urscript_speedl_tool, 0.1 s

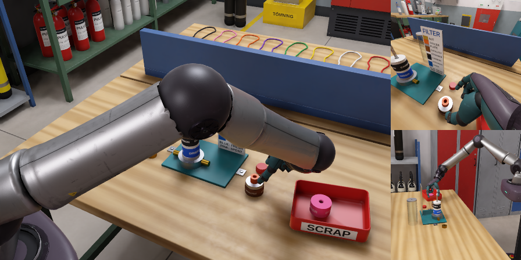R 140 684 771, -46 86 19, 39 0 92, 39, tips 15 10 124, 15 83 126, 6 44 74, -10 40 66, -21 39 59. Base. Camera 762, -3 59 81, 100 5 0

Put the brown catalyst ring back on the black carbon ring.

speedl(in_tool([-0.017, -0.002, 0.002, 0.00, 0.00, 0.00]), a=5)
rq_move(152)
set_thumb([0.000, 0.000, 0.000])
set_index([0.000, 0.000, 0.000])
set_middle([0.000, 0.000, 0.000])
set_ring([0.000, 0.000, 0.000])
set_little([0.000, 0.000, 0.000])
set_base([0.000, 0.000, 0.00])
